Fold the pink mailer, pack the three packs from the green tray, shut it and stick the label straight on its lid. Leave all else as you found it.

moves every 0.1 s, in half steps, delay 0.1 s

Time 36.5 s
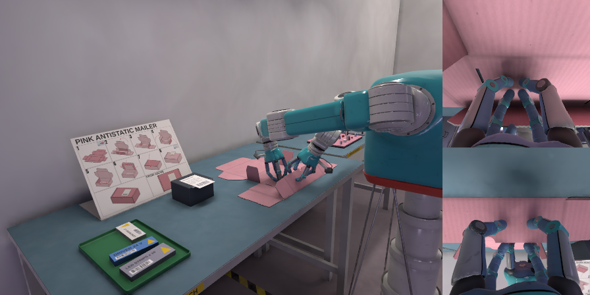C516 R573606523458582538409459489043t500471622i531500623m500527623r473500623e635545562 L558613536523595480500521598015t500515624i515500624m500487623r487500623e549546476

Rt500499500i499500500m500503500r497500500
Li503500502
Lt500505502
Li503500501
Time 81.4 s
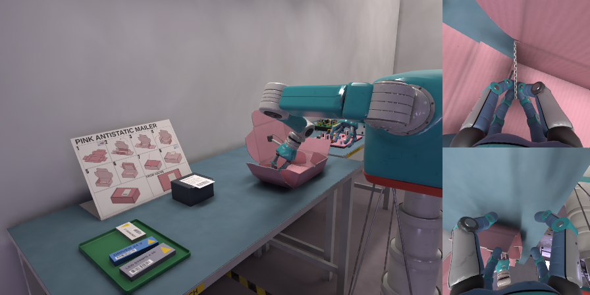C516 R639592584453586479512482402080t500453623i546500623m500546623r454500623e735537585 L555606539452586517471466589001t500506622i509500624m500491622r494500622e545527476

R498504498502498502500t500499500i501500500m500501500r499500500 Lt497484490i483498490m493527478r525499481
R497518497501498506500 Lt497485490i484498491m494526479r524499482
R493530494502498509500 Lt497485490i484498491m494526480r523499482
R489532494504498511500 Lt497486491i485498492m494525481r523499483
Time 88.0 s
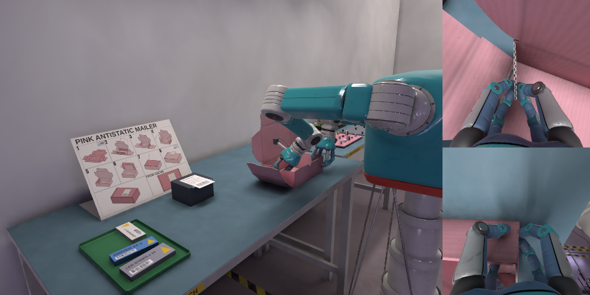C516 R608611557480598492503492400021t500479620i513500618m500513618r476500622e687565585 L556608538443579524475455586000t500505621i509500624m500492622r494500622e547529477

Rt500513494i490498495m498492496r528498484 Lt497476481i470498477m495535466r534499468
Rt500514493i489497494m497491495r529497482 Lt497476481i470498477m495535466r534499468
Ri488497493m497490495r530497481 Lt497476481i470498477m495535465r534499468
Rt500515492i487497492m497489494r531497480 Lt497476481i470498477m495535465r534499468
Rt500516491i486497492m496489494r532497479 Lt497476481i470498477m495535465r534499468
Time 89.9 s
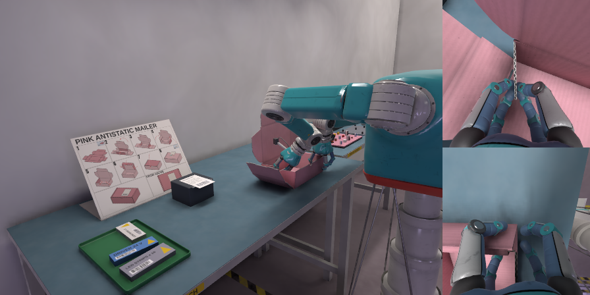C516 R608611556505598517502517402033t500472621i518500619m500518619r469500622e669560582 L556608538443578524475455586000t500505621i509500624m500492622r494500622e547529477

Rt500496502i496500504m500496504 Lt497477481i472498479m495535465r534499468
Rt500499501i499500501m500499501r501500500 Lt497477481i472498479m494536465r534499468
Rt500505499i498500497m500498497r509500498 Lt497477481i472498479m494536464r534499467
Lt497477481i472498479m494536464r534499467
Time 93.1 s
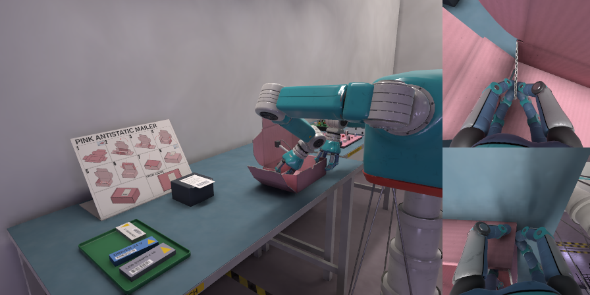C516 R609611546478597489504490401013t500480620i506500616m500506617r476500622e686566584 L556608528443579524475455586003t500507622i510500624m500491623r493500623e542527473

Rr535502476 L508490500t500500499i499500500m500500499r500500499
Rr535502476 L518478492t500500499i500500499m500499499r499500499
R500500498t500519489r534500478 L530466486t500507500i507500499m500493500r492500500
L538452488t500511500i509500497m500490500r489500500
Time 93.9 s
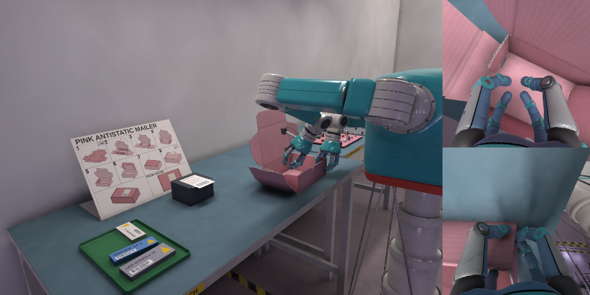C516 R609611546478597489504490401012t500480620i506500616m500506617r477500622e686566584 L568591532464591523448460576035t500524623i524500623m500476623r477500623e539520470

L538454586524446417500m500492500
L548478588513438441500
L557500586498432463500
L563512586491434474500
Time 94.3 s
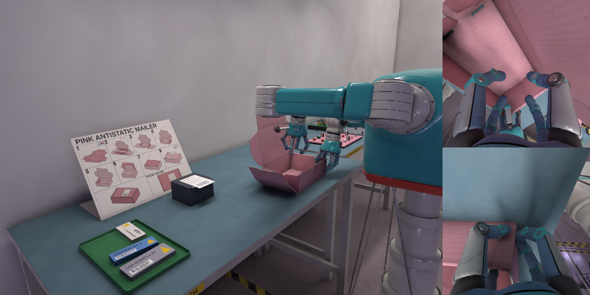C516 R609611546478597489504490401012t500480620i506500616m500506617r477500622e686566584 L579586550498597524408489538050t500531623i531500623m500469623r469500623e544528475

L560516583493440478500
L550516568496450483500
L536512549497462487500
L519504527499480494500
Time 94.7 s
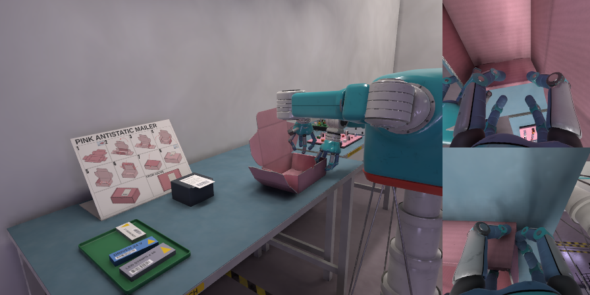C516 R609611546478597489504490401012t500480620i506500616m500506617r478500622e686566584 L591591566505598519400505499050t500531623i532500623m500468623r469500623e562532487

hold
hold
hold
hold
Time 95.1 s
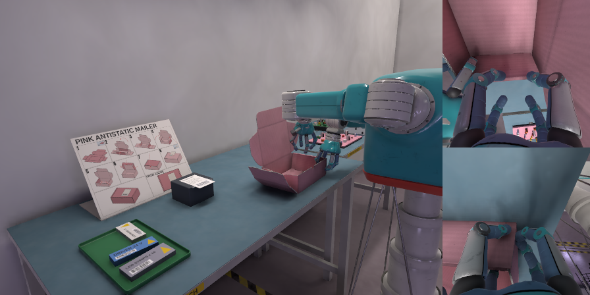C516 R609611546478597489504490401012t500480620i506500616m500506617r478500621e686566584 L591590566505598520400505499050t500531623i532500623m500468623r469500623e563532488

L500520498500498500500
L500540498
L501552496500498500500
L501554496500498500500
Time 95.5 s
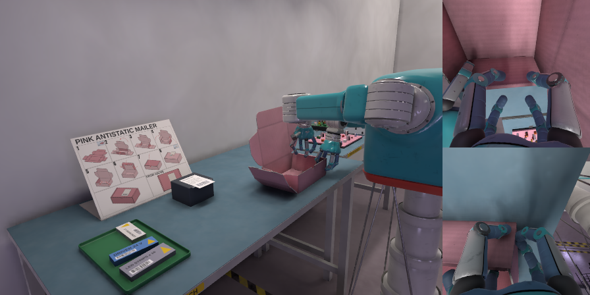C516 R609611546478597489504490401012t500480620i506500616m500506617r478500621e686566584 L591600566504598520400505497050t500531623i532500623m500468623r469500623e564536488

L499552496
L499546496
L499538496
L498528498t500496500i495500500m500504500r504500500
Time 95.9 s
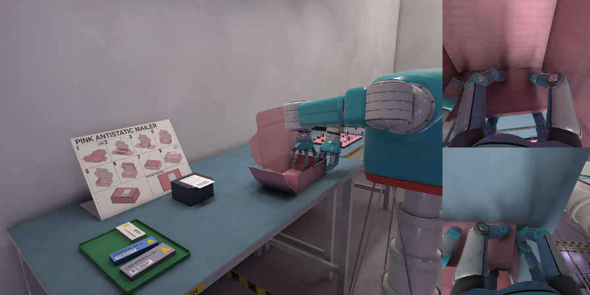C516 R609611546478597489504490401012t500480620i506500616m500506617r478500621e686566584 L591609565504598520400505497050t500531623i532500623m500468623r469500623e565542487

L498514498t500489500i488500500m500512500r512500500
Rr531499479 L500504498t500489500i487500500m500512500
Lt500488500i487500500m500512500r512500500
Rr529499480 L502498500t500495498i491500496m500508497r508500497
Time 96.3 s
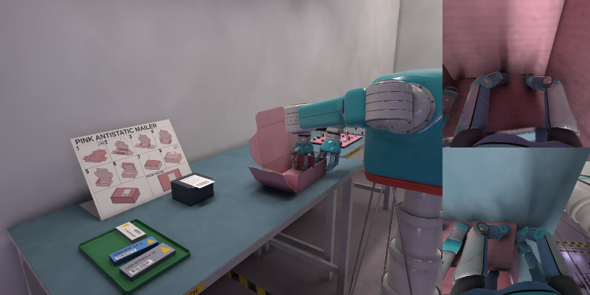C516 R609611546478597489504490401012t500480620i505500616m500506617r483500620e686566584 L591611565504598520400505497030t500520624i522500625m500476625r477500624e566544487

Rt500520488r526499482 L502498502498500502500t500487493i478500488m500523488r523500488
Rr523498485 L503496503t500480486i469500477m500534476r534500476
Rr519498488 L503494503497498503500t500479486i468500476m500535474r533500475
Rt500514491r516498490 L503494503t500484489i474500480m500525481r524500482
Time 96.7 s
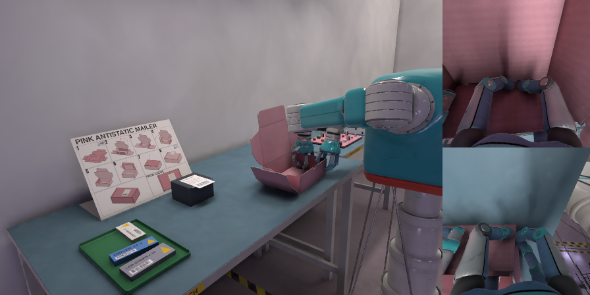C516 R609612546479597489504490401008t500485618i505500616m500506617r488500617e686566584 L591611566503598517400503496012t500512618i513500619m500487619r488500618e568543488

Rr516497490 L505494503499500504500r523500484
Rr516497490 L505494505497500503500
Rt501515491r516497490 Lt500486490r523500483
Rr516497490 L505494503500500502500
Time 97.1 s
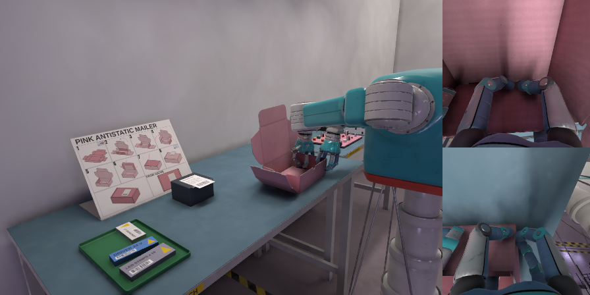C516 R609612546478597489503490401008t500485618i505500616m500506617r488500617e686566584 L591611566500599515400501497012t500512618i513500619m500487619r488500618e571543490

Rr516496490
Rt501515490r516496490 L504496501500498500500
Rt501515490r516496490
R499498496500498500500t501515490r516495490
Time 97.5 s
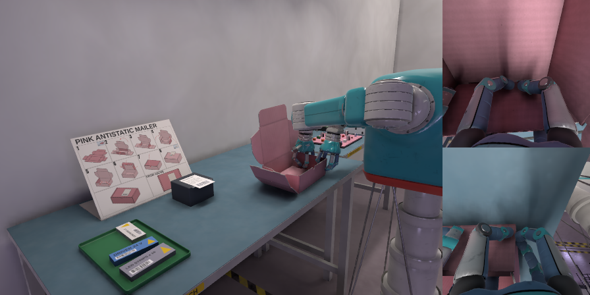C516 R609612546478597489503490401008t500485618i505500616m500506617r488500617e686566584 L591611566499599514400500496011t500512618i513500619m500487619r488500618e572543490

R499498496502498498500t501515490r516495490
R498496498508496492500t501515490r516495491 L502498500505500495500
R498496498515496487500t501515490r515494491 L500502498510500492500
R497498495518498483500t501515490r515494491 L499502496510500490500
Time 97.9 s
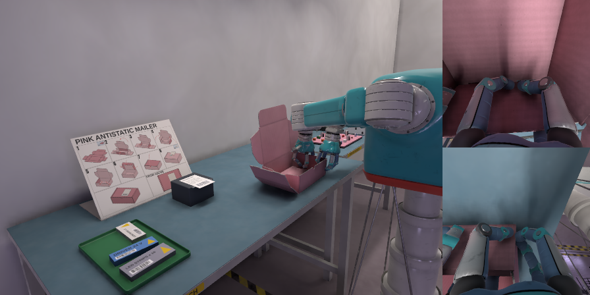C516 R609612547484599495504496400008t500485618i505500616m500506617r488500617e682565584 L591611566502598517400503497011t500512618i513500619m500487619r488500618e570543489

R499500496518500485500t501515489r515494491 L501500496508500493500t500489493i479500486m500519487r518500488
R498500498512500490500t501516489r515494491 L502500498t500496498i492500496m500507496r507500496
Rt501516489r514494492 L504498501500498500500t500501500i501500500m500499500r499500500
Rt501516489r514494492 Lt500502500i502500500m500498500r498500500
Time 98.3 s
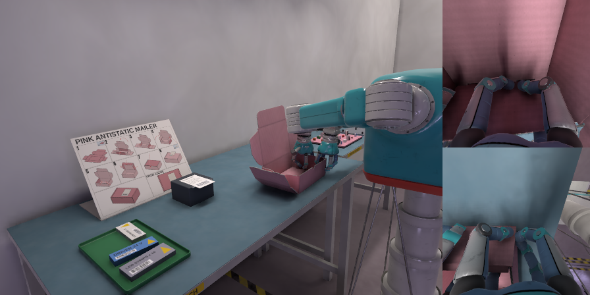C516 R609612546491600503504503400008t500485618i504500616m500506616r488500617e676564583 L591612566504598519400505497015t500514619i514500619m500486619r486500619e567544488

Rt501516488r514493492 L504494499500500502500t500503500i503500501m500498500r498500500
Rt501516488r514493492 L502494498500500502500i502500500
Rt501517488r513493492 L502494500i502500500
Rt501517488r513493493 L500494500
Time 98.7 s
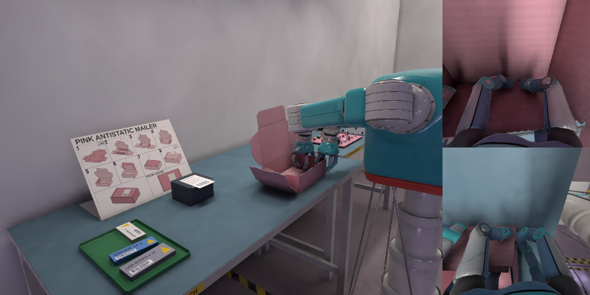C516 R609612546491600503504503400008t500485618i504500616m500506616r488500617e676564583 L591611566503598519400504497019t500517619i517500620m500484619r485500619e568543488

Rt501517488r513493493 L500490500t500499499
Rt501517488r512493494 L500476500
Rt501517488r512492494 L502458498
Rt501517488r512492494 L500440498
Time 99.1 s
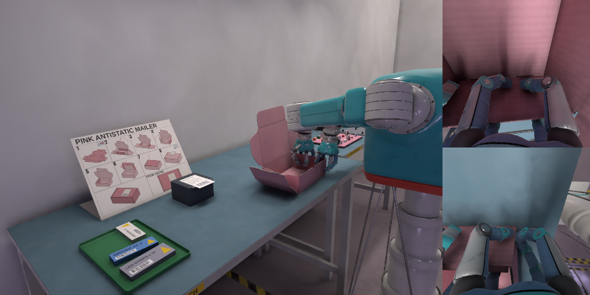C516 R609612546491600503504503400007t500485618i504500616m500506616r488500617e676564583 L591605566503598519400504497019t500517619i517500620m500484619r485500619e567541488

Rt501517487r512492494 L500430500
Rt501517487r511492494 L502436500500500498500
Rt501518487r511492495 L502448500503500497500t500508504i503500504m500497504r496500504
Rt501518487r511491495 L500468498506502493500i505500504m500498504r497500504
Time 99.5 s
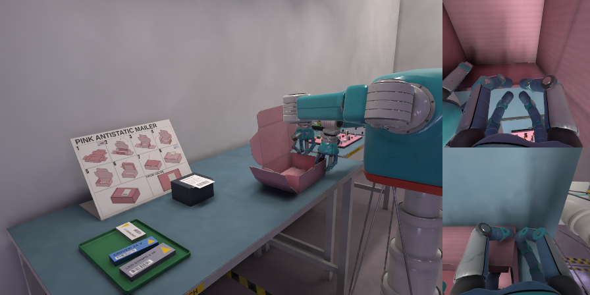C516 R609612547491600503504503400007t500486617i504500616m500506616r488500617e676564583 L591594566505598520400505497021t500517619i518500620m500483620r484500620e563534488

Rt501518487r511491495 L499486496509502488500i506500503m500499503r498500503
Rt501518487r511491495 L497494495512502482500m500503501r503500501
Rt501518487r510491495 L497494495515502479500m500505500r504500500
Rt501518486r510491495 L499494496515502481500m500506500r505500500
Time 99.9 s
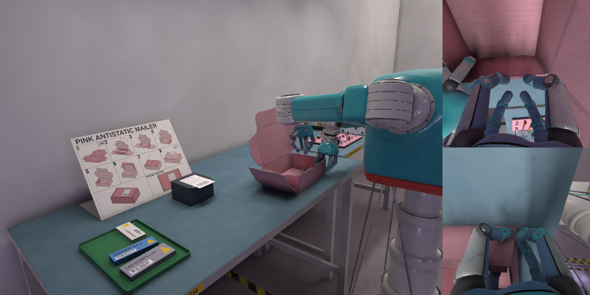C516 R609612547491600503504503400007t500486617i504500616m500506616r488500617e676564583 L591591566519594530402520500027t500524623i524500623m500484623r484500623e556536483

Rt501518486r510491495 L498496498512500484500m500506500r505500500
R502498498t501518486r510490495 L498496498506500491500m500506500r505500500
Rt501518486r509490495 L500498498m500506500r505500500
Rt501518486r509490496 Lm500506500r505500500
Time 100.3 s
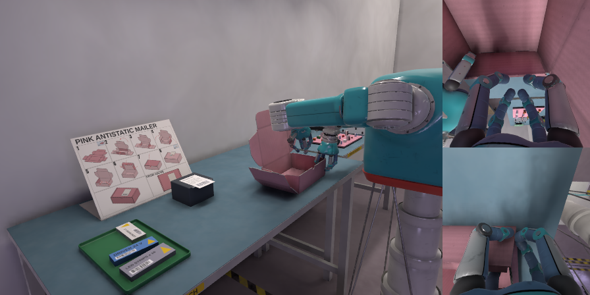C516 R609612546491600503504503400007t500486617i504500616m500506616r488500617e676564583 L591591566524591533403525501021t500524623i524500624m500490624r489500623e552539480

Rt501519486r509490496 Lm500506500r505500500
Rt501519486r509490496 Lm500506499r506500499
Rt501519485r509490496 Lr506500500
Rt502519485r508490496 Lt500493498i488500496m500513493r511500494
Rt502519485r508489496 Lt500482492i473500486m500527480r526500481
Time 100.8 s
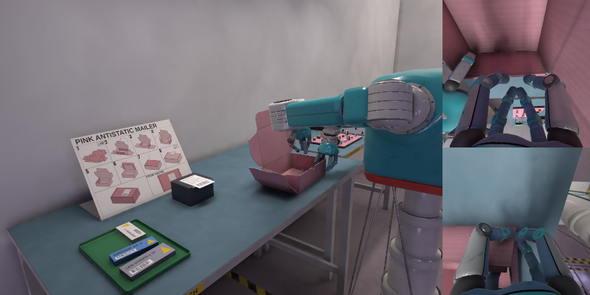C516 R609612546491600503504503400007t500486617i504500616m500506616r488500618e676564583 L591591566524591533403525501017t500524623i524500623m500494625r492500625e552539480

Rt502519485r508489496 Lt500496501i495500500m500503499r505500499
Rt502519485r508489497 Lt500500503i502500504m500501500r503500500
Rt502519485r507489497 Lt500503504i505500505r503500499
Rt502523482i478500483m500476482r511489495 Lt500498501i499500502m500502498
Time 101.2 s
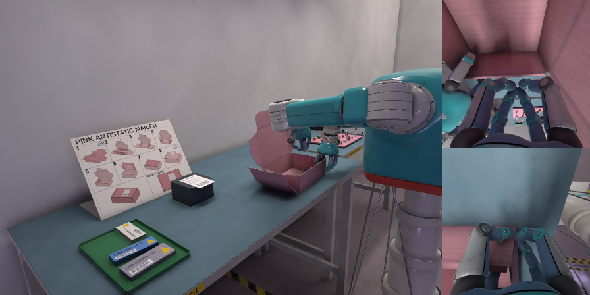C516 R609612546491600503504503400007t500486617i504500616m500506616r488500618e676564583 L591591566524591533403525501009t500517623i515500623m500494625r492500626e552539480

Rt502523482r511489495 Lt500495500i496500500m500502498
Rt502523482r511489495 Lt500495500i495500500
Rt502523482m500476481r511489495 Lt500495500i495500500
Rt502522482r511488495 Lt500495500i495500500
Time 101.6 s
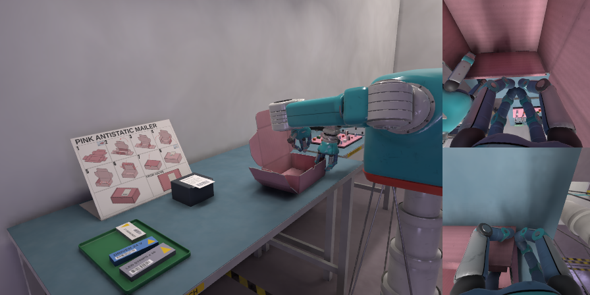C516 R609612546491600503504503400006t500487617i504500616m500506617r488500618e676564583 L591591566524591533403525501005t500512623i511500623m500494624r492500625e552539480

Rt502522483r511488495 L500500498t500495500i495500500
Rt502522482r511488495 L497504497500498498500t500495500i494500500
Rt502522482r511488495 L495510497500496500500t500495500i494500499
Rt502523482r511488495 L497512497500496500500t500497498i495500497m500504497r506500496
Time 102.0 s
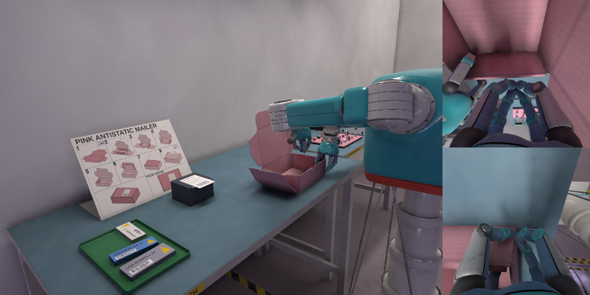C516 R609612546491600503504503400006t500487617i504500616m500506617r488500618e676564583 L590592566524591533403526500001t500508624i508500625m500493624r492500625e552540480

Rt502523482r511488495 L498514498t500495497i491500495m500508496r509500495
Rt502522482r511488495 L498518498t500495497
Rt502522483r511488495 L500518498
Rt502522483r511488495 L500518498
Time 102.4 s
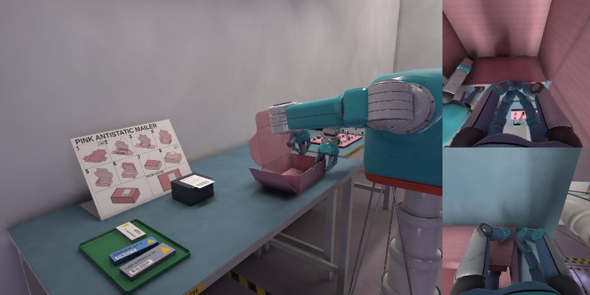C516 R609612547491600503504504400006t500487617i503500616m500506617r488500618e676564583 L590595565524591534403526499000t500507623i506500623m500494624r493500624e552541479

Rt502522482r511488494 L500518500t500490494i485500492m500516490r517500490
Rt502523482r511488494 Lt500480487i472500480m500530477r530500477
Rt502522483r511488494 Lt500472477i464500465m500539461r539500461
Rt502522483r511488494 Lt500473478m500540462r540500462
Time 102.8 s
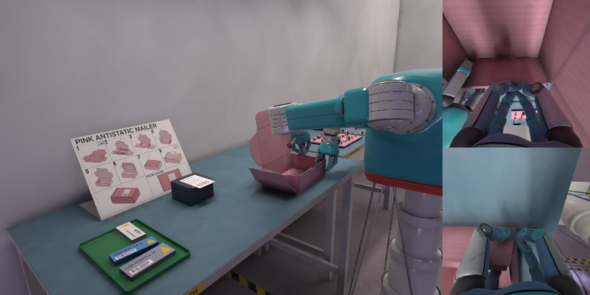C516 R609612547491600503504504400006t500487618i503500616m500506617r488500619e676564583 L590596565524591534403526499000t500506623i505500622m500494624r495500624e552541479

Rt502522483r511488494 Lt500477482i468500472m500537470r537500471
R498500500t502513492i485500489m500482488r506490497 L502516502t500480486i473500479m500533477r532500478
Rt501508496i490500494m500487493r503491499 L500520502t500484490i478500485m500527483r527500483
R496500501t501505498i494500497m500491496r500492500 L500526500m500526481r525500480
R493500503t501503499i497500499m500494498r497494501 L500532500t500484489i476500483m500527479r527500478
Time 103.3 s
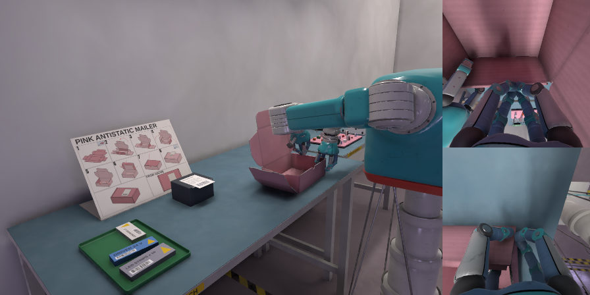C516 R609612547491600503504504400008t500485619i504500617m500507618r487500619e676563583 L590595565524591535403526499000t500506623i505500623m500494625r495500625e552542479

Rt501501500i499500500m500497499r495495502 L500538500t500483488i475500482m500528478r528500477
Rt501498501i502500501m500499500r494496502 L500542500t500482488i474500481m500529477r529500477
R493500503t500496502i504500502m500502501r498500501 L498542498t500481487i473500480m500530477r530500476
Rt500495502i505500502m500503501r498500501 Li472500479m500531476r531500475
